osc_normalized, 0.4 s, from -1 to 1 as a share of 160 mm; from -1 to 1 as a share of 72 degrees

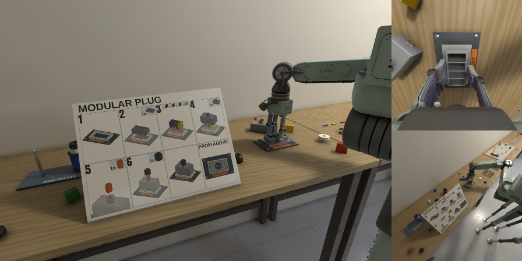R 627 -88 42, -1 0 -100, -100 1 1, 43. Base. Camera 0 442 390, 88 -27 -38, -31 -95 -5

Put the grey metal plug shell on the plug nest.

[0.001, 0.001, -0.030, 0.000, 0.000, 0.000, 0.37, 0.000, 0.000, 0.000]
